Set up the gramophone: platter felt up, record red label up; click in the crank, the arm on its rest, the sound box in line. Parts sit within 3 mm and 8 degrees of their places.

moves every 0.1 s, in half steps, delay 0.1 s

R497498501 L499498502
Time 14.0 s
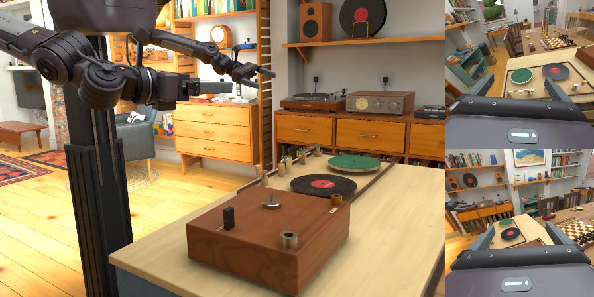C514 R492519446582508557557504418110e370478443 L535533636579529446439526425110e413481652

R497500501 L499502502
R499508502e502510501 L497508501e500510500
R499516502e502520501 L497516501e500520500
R497524501e500528500 L499524502e500528500
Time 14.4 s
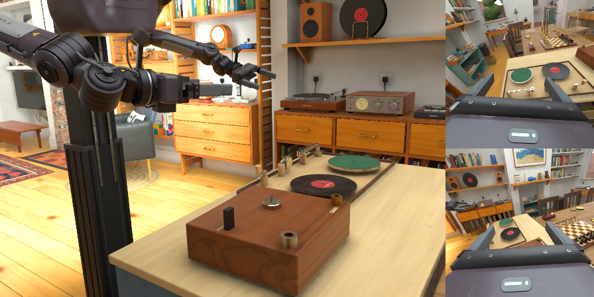C514 R492521446582508557557504418110e370479443 L535535636579529446439526425110e413482653

R497532501e501534498 L499532502e500536500
R499540502e503540499 L497542501e500542500
R500546500e504544500 L497548501e503544499
R497548501e504544500 L499548502e504542500
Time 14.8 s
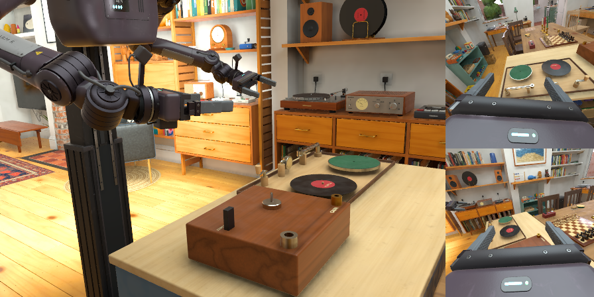C514 R492529446582508557557504418110e370486443 L535544636579529446439526425110e413489652

R497546501e503542502 L499544502e503542502
R498540503e502542501 L497540501e500540500
R498538503e502540501 L497540501e500540500
R499536502e501538498 L497538501e500538500
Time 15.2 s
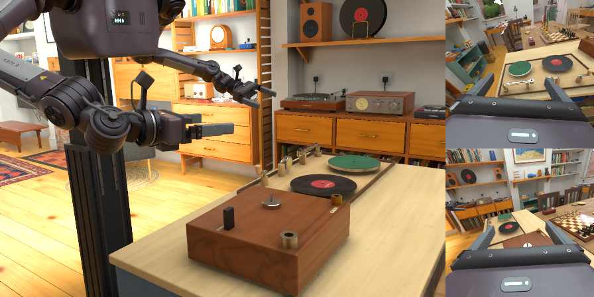C514 R492539446582508557557504418110e371496443 L535553636579529446439526425110e414499652

R500538500e501540498 L499538502e500540500
R497540501e500542500 L499540502e500542500
R497538501e500542500 L499538502e500542500
R497538501e500542500 L497540501e500542500
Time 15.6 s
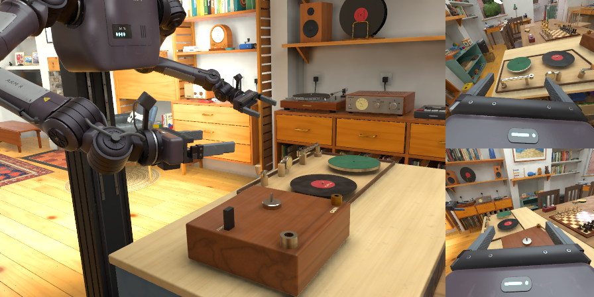C514 R492548446582508557557504418110e371505443 L535563636579529446439526425110e414508653

R499540502e502542501 L497542501e500542500
R499540502e502540501 L497540501e500542500
R499536502e500540500 L499536502e500540500
R497538501e500540500 L499538502e500540500
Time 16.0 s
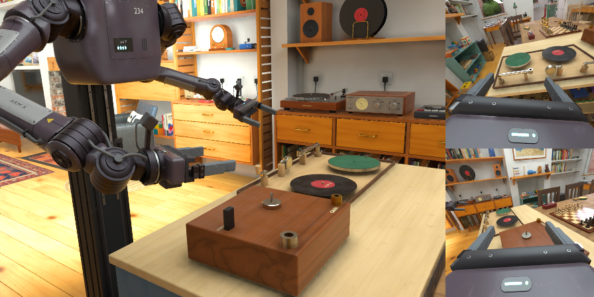C514 R492557446582508557557504418110e371514443 L535572636579529446439526425110e414517652

R497542501e502540501 L499542502e502540501
R497538501e502540501 L500538500e500540500
R499536502e500540500 L498536499e500540500
R499536502e501540498 L497538501e500540500
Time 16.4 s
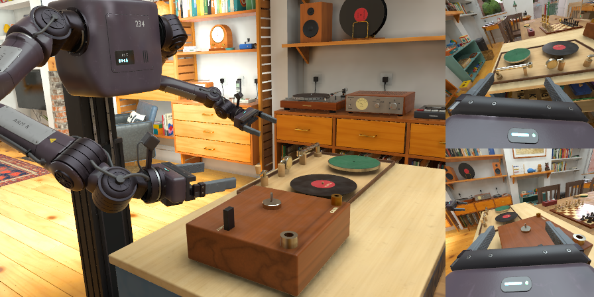C514 R492566446582508557557504418110e371523443 L536580636579529446439526425110e414526653

R499538502e503540499 L499542502e500542500
R497538501e500540500 L499538502e500540500
R497540501e502540501 L497538501e500540500
R499536502e503538499 L497536501e500538500
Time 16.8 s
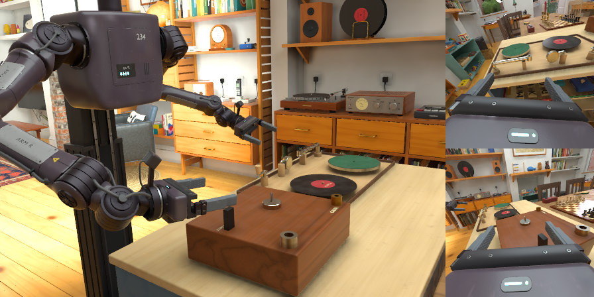C514 R492575446582508557557504418110e371532443 L535589636579529446439526425110e414535653

R499536502e503538499 L499538502e500538500
R497546501e502540501 L500538500e502538501
R497556501e500540500 L501534498e499538502
R497562501e498540499 L503526495e496536500
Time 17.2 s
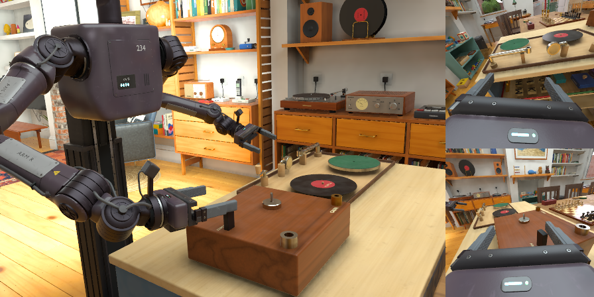C514 R492578446583505556556497417110e371540443 L535598637579529445439526425110e414543652

R497566501e502530501 L503516495e496526500
R504504493502500504500e500492500 L504494493e500492500
Re504482500 Le503480502
hold
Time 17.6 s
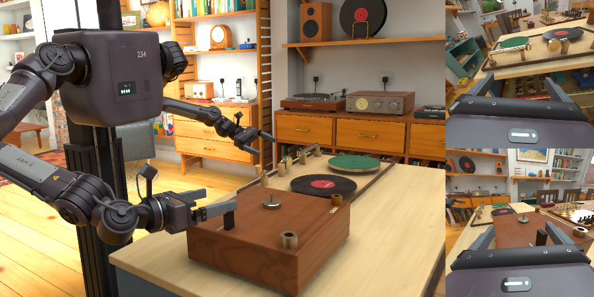C514 R492578445583503556556491417110e369543443 L535599636579529446439526425110e413547653

R498502503
hold
R496492502 L495494504
R497488501 L499484502
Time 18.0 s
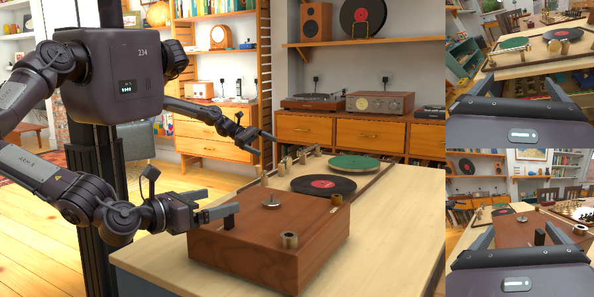C514 R493579445583504556556496418110e370542443 L535599636579529446439526425110e414546653

R500478500 L500468500
R500466500 L500446500
R497454501 L498432499e483488497
R497450501 L497426501e485504486
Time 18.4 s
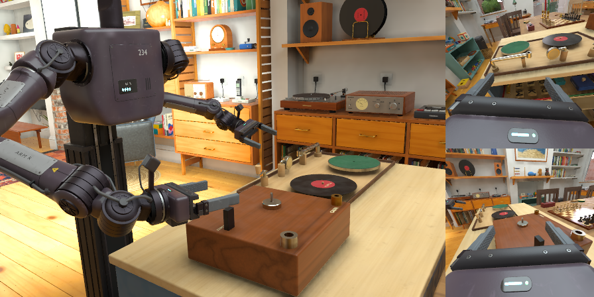C514 R493573445583505556556496417110e368541443 L535590636579530446439526425110e412543653

R499454502 L499434502e491518480
R499468502 L500452500e498516485
R499480502 L500472500e500510493
Le501504498
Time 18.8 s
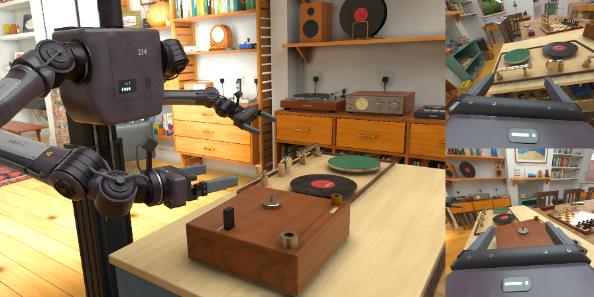C514 R493564445583505556556496417110e366537442 L535577636579530446439526425110e409545650

L499498502
hold
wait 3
R496498502
hold
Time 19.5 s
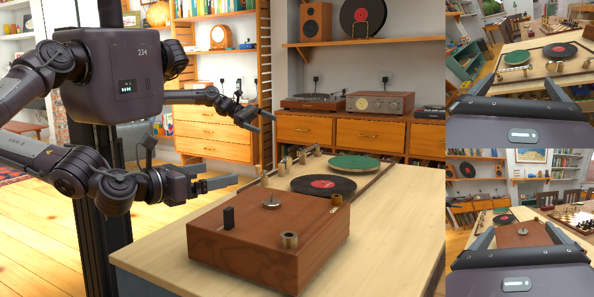C514 R493564445583505556556496417110e366537442 L535577636579529446439526425110e409546649

hold
hold
B501502502
B504510509
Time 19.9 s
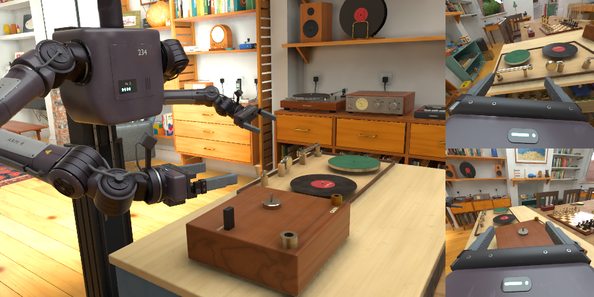C514 R493564445583505556556496417110e365537442 L535577636579529446439526425110e409546649

B510522521
R506498506500500500500 B515534533
B519544543
R506500506 B522551549
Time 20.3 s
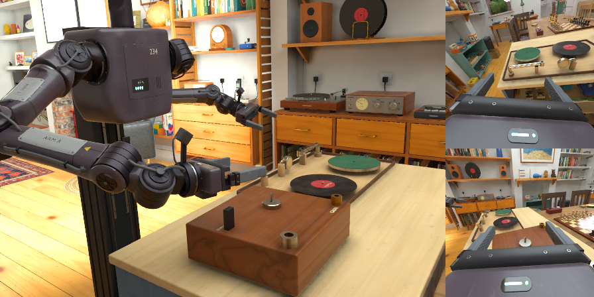C514 R511564458578504562562496422110e381537445 L539577652583529452445526421110e412546655

B523555552
B522554552
B521550549
B518543542
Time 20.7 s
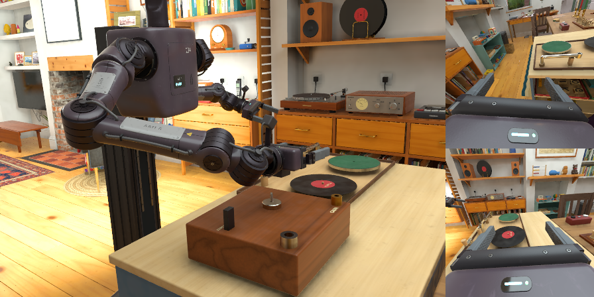C514 R549564492567504574574496433110e421537457 L546577687589530466458526413110e419546669

B514533532
B509521521
B504509509
hold
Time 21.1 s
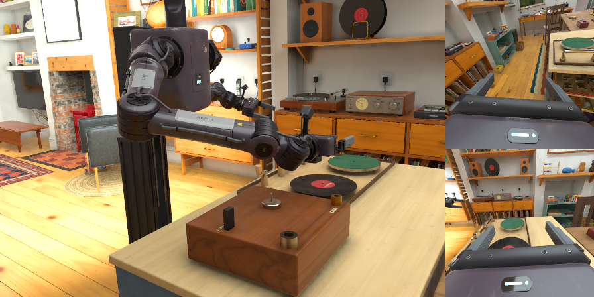C514 R567564513560505580580496440110e446537468 L547577708592529473466525410110e422546679

hold
hold
hold
R501498506
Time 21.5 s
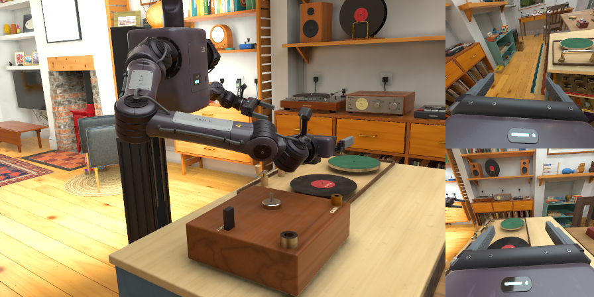C514 R566564512561504579580496440110e446537469 L546577706592529473466526410110e422546679

hold
hold
hold
R502502508496500502500 L505500489501502503500
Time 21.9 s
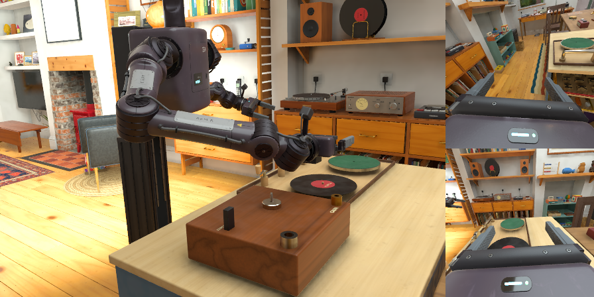C514 R566564512561504579580496440110e447537469 L546577707592529473466526410110e422546679

R508508521494500506500 L514504478500506504500
R515516536490500508500 L526508459500512507500e520510517
R520524548485500512500 L535512444503516511500e533524519
R523528557480502516500 L545514429503520514500e542522531
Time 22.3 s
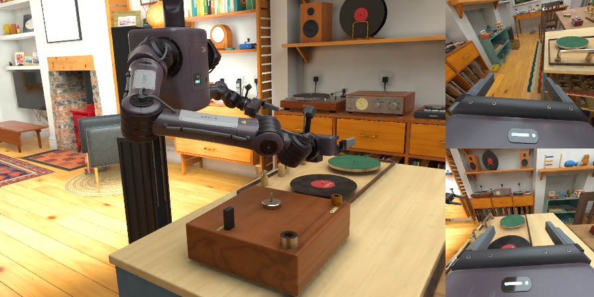C514 R569567518560512579580497440110e449537469 L551578700588534468459524412110e424547682

R525530561478502517500 L551516419504522517500e550510548
R524528560478500517500 L552516414505526518500e561502557
R522526554480500516500 L551514416507528519500e574498563
R518524549480502516500 L549516418509528520500
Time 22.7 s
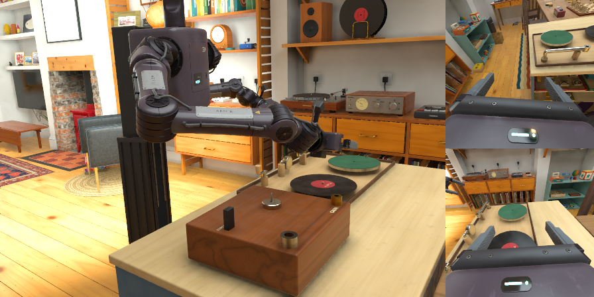C514 R575573531558532575580497440110e457538471 L562582682576546454441521422110e435550691

R516524546482502514500 L549516415509528520500
R517520541482502514500 L549512415509528520500
R517522541483500515500 L548512417510528518500
R516518538485500512500 L551508416513528517500
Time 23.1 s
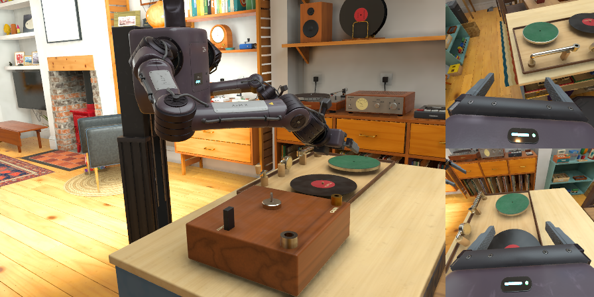C514 R579579541554548569579498439110e467539474 L574586663557559443422515439110e457547705

R512516534486502510500 L547506421514526516500
R508512524487502509500 L538502436511522512500
R504508519491500506500 L526498450509518508500
R502506515494500506500 L521498456508516505500
